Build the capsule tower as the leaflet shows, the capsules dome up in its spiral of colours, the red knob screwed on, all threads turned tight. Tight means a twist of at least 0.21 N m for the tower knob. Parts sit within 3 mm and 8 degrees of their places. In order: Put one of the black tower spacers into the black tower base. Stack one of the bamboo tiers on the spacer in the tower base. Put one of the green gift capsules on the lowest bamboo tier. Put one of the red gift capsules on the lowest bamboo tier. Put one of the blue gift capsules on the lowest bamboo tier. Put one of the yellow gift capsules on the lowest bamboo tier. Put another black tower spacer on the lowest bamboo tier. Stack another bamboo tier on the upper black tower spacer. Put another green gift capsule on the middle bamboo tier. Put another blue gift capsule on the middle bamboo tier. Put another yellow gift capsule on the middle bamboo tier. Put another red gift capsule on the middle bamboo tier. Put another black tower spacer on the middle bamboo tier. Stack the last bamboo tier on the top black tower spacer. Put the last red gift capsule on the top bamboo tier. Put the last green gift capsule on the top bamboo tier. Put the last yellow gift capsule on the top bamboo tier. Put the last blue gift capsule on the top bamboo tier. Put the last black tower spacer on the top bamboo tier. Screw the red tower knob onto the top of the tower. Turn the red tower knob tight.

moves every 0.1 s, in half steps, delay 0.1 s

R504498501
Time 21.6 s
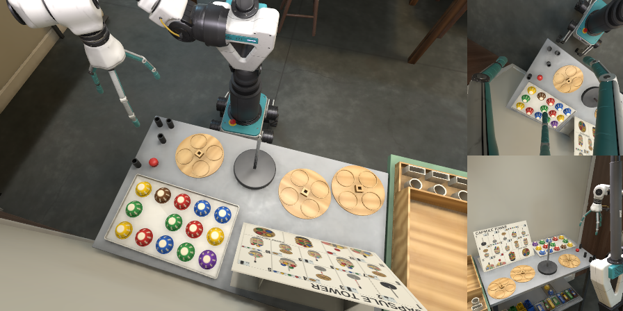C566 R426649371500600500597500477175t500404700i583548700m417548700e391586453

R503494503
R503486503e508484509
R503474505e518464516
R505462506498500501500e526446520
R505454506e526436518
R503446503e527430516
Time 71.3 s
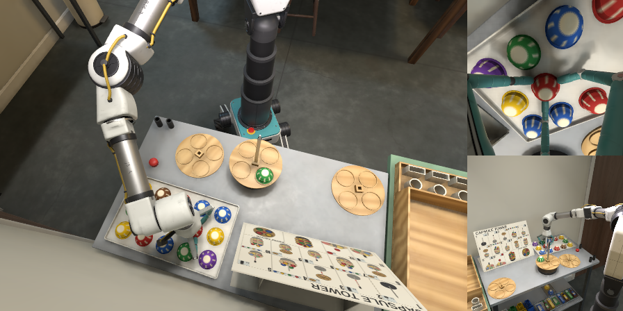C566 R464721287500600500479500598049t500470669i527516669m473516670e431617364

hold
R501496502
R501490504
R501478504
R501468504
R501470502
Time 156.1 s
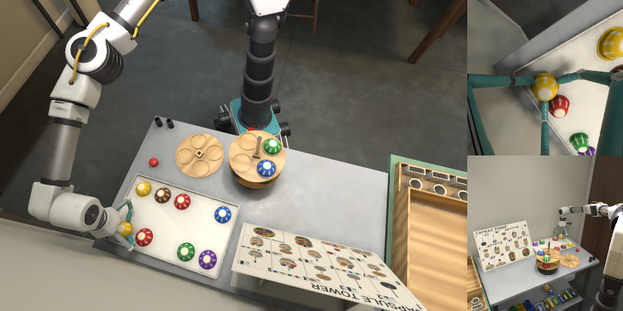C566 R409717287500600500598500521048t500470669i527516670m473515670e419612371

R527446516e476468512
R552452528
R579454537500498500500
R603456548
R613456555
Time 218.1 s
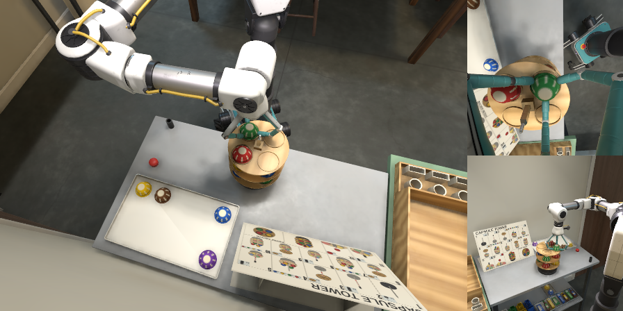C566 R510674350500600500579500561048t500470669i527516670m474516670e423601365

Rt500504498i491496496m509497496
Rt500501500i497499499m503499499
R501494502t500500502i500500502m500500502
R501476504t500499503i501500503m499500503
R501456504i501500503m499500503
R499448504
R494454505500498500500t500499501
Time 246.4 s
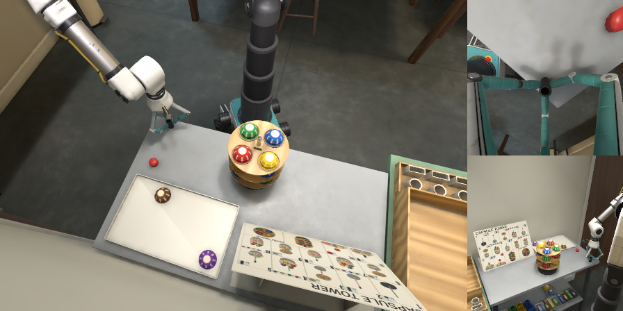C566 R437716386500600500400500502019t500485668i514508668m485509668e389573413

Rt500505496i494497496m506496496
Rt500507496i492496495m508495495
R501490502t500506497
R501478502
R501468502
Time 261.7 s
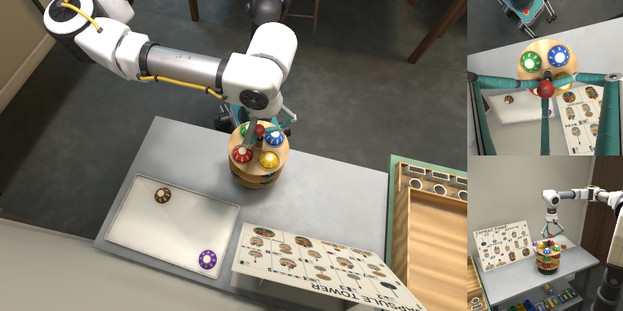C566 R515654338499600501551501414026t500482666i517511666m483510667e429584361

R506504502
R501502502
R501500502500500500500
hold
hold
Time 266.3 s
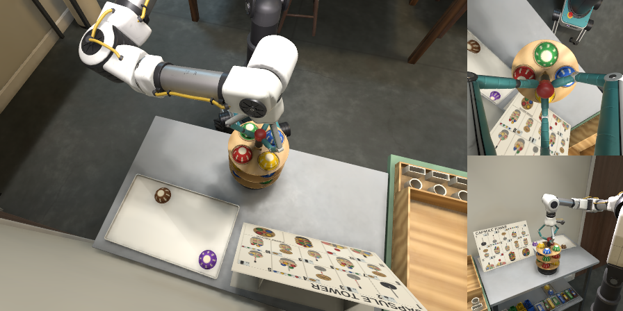C566 R516660338500600500600500492026t500481666i517510666m483510667e433604365

R501498502500502500500
hold
Rt500506498i492497496m508494496
R503498503500492500500t500502499i497499499m503498499
R503498503500478500500t500499500i501500500m499500500
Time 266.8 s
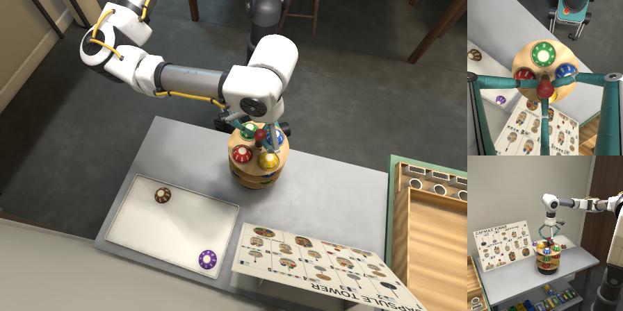C566 R516660338500600500599500487026t500481667i517510666m483509667e433604365

R503500503500440500500t500499500i501500500m499501500
R501500502500404500500t500498500i502501500m499501500
R501498502500376500500i502501500m499502500
R501498502500366500500
R501498502500364500500m499501500
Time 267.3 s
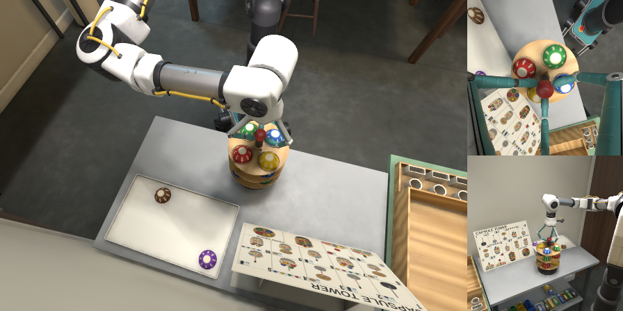C566 R516660338500600500584500553032t500478667i520512666m480511667e433601364

R501498502500364500500t500499500
R501498502500364500500
R501498502500362500500
R501496502500362500500t500499500i500500501
R501496502500364500500
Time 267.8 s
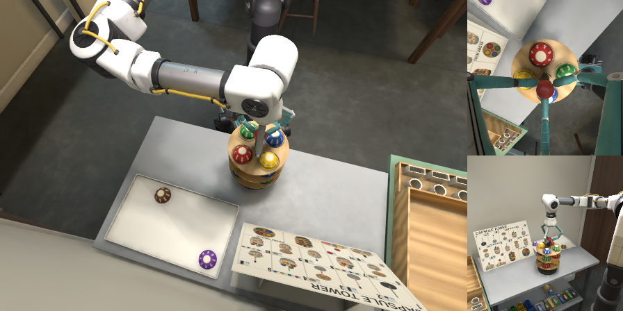C566 R516660338500600500497500600034t500477667i520512667m480511667e432597363

R501498502500364500500i501500501
R501498502501364498500e490478499
R501498504501364498500
R501496502500364500500
R501498502500362500500
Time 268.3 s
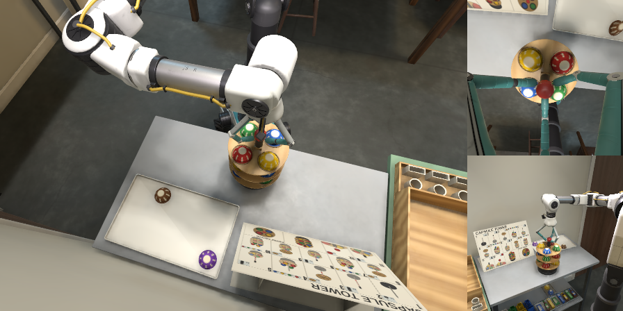C566 R516660338500600500418500557034t500476667i521512668m480511667e431594363

R503498503500362500500
R501498502500364500500
R501498502500364500500
R501498502500364500500
R501498502500364500500
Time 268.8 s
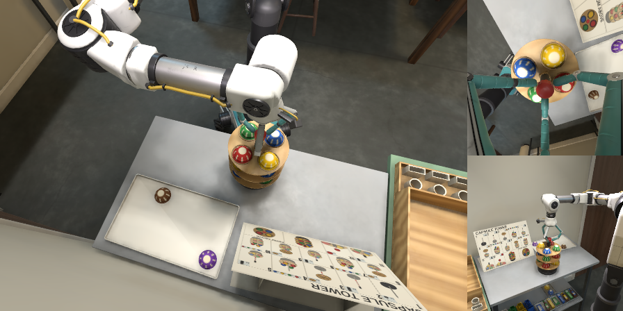C566 R516660338500600500409500458034t500476667i521512668m480511667e431591362

R501498502502364501500
R501496502502362501500
R503496503500362500500
R503498503501362498500
R501498504501364498500
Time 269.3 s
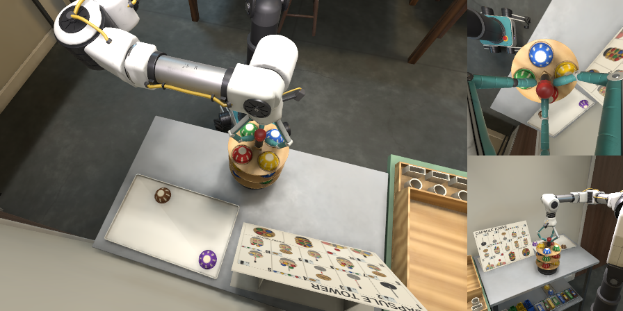C566 R516660338500600500490500400034t500476667i521512668m480511667e431589361

R501498502500364500500
R501498502500364500500e496482499
R501498502500372500500t500502500i497499500m502499500
R501496502500418500500t500504500i495498500m504498500
R501498502500476500500t500504500
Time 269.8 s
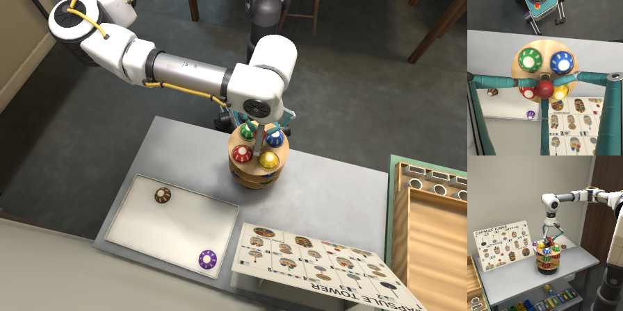C566 R516660338500600500579500438032t500477667i519511668m481511667e430586361

R501498502500544500500t500504500i496497500m504498500
R501498502499594502500t500501499i498498498m502499498
R501498502499624502500t500505497i493496496m506496496
R501498502500634500500t500508495i488494493m510493494
R501498502500636500500t500509495m511493494
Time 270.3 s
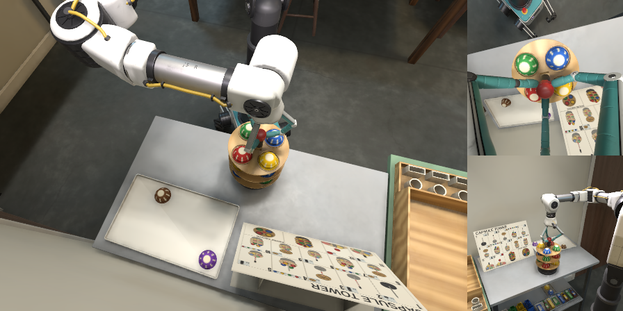C566 R516660338500600500532500405026t500480666i517509667m483510667e431587361

R501496504500638500500
R501496504499638502500
R501496502498638501500i488495494m510493495
R501496502498636501500
R501496502498636499500
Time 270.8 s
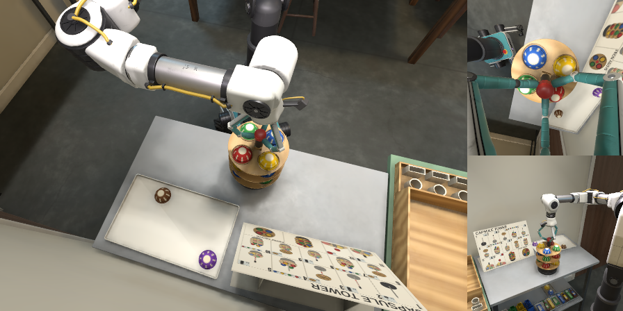C566 R516660338500600500434500424026t500481666i517509667m483510667e431590362

R501496502500636500500e494506505
R501496504500638500500
R501496502500638500500
R501496502498638499500
R501496502498636501500
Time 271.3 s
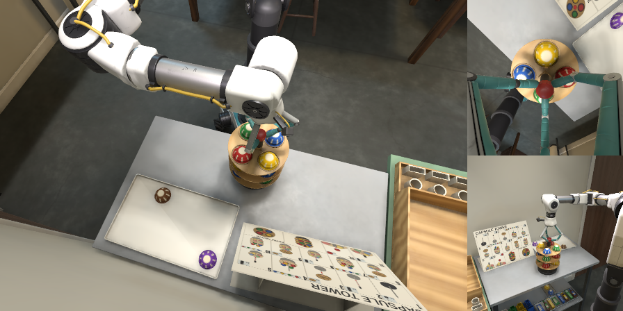C566 R516660338500600501400500508025t500481666i516510667m483510667e431592362

R501496504499636502500
R503496503500636500500
R503496503500638500500
R501496502500638500500
R501496502499638502500
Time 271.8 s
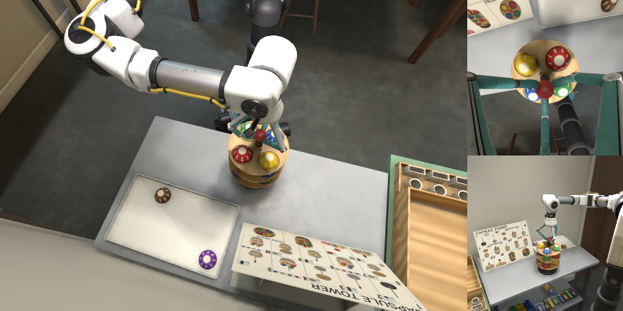C566 R516660338500600500456500590025t500481666i516510667m483510667e431595363

R501496502499636502500
R503496503499636502500
R501496502499636502500e498512506
R501496502499638502500
R501496502499638502500
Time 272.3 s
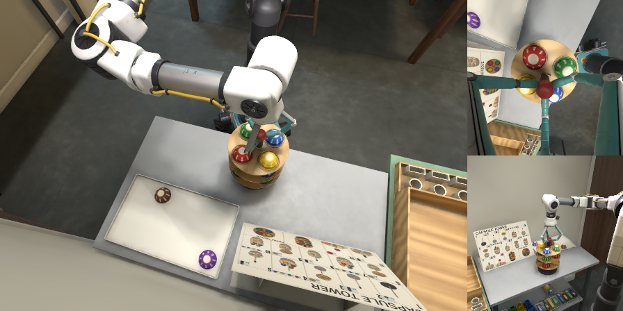C566 R516660338500600501555500584025t500481666i516510667m483510667e432599364

R501496502498636499500
R501496502500636500500
R501494502500630500500
R501496502499592502500
hold
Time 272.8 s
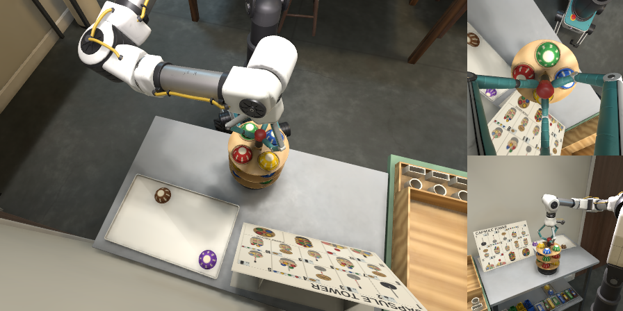C566 R516660338500600500600500492025t500481666i516510667m483510667e433604365

hold
R501494502500502500500
hold
Rt500506498i491496496m508494496
R501496502500492500500t500502499i497499499m503498499
R501496502500478500500t500499500i501500500m499500500
R501498502500440500500i501500500m499501500
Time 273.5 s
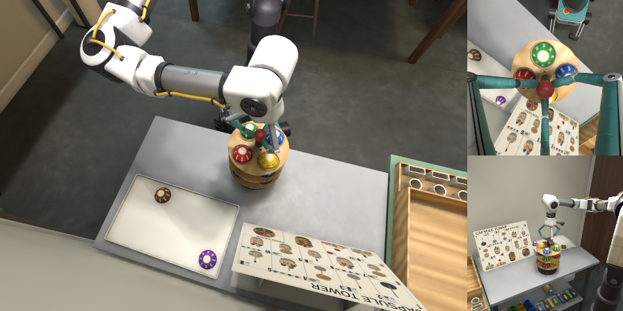C566 R516660338500600500599500487026t500480667i517510667m483510667e433604365

R501498502500402500500t500498499i501500499m499501499
R501498504500376500500i501501499m499502499
R501498502500366500500t500498500m499501500
R501498502500364500500t500499500i501500500
R501498502502364501500t500500501i502500501
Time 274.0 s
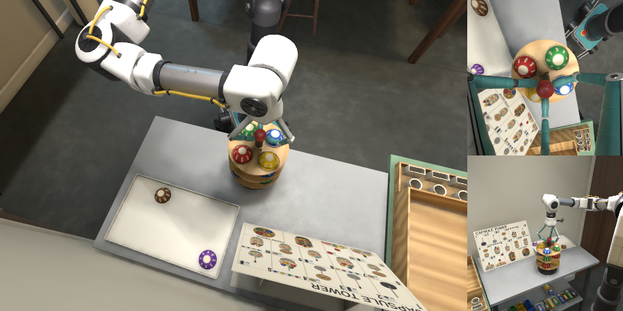C566 R516660338500600500578500562032t500477666i519512667m481511667e432600364

R501498504502364501500t500500501m499501500e491476495
R503498503500364500500
R501498502501364498500t500499501
R501498502501362498500
R501498502500362500500
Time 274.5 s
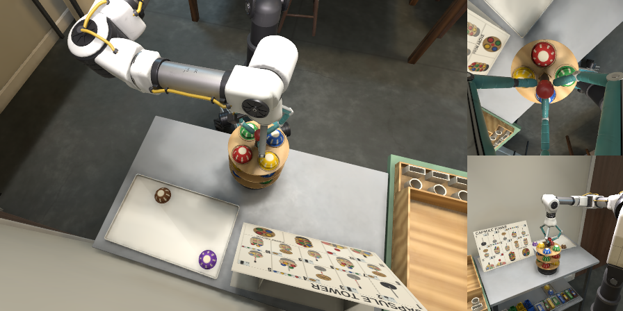C566 R516660338500600500497500600034t500477667i520511668m480512667e432597363

R501498502500364500500
R501496502500364500500
R501498502500364500500
R501498502501364498500
R503498503501364498500
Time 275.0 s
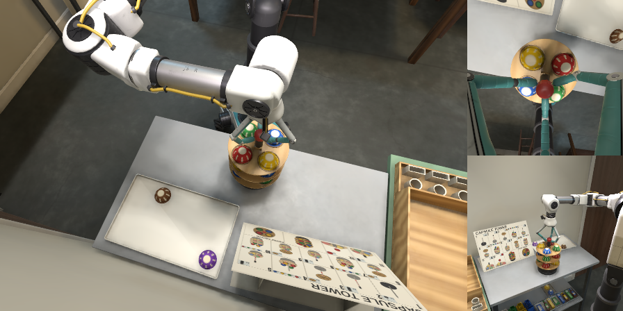C566 R516660338499600500412499548034t500476668i520511668m479512667e431594362

R501496502500364500500
R501496502500362500500
R501498502500362500500
R503498503500362500500e492480500
R501498502500364500500
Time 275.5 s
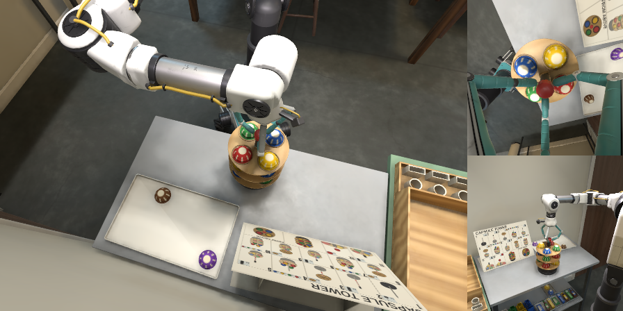C566 R516660338500600500414500449034t500476668i520511668m479512667e431591362

R501496502500364500500
R501498504502364501500
R501498502502364499500
R501498502502364501500
R501498502500364500500
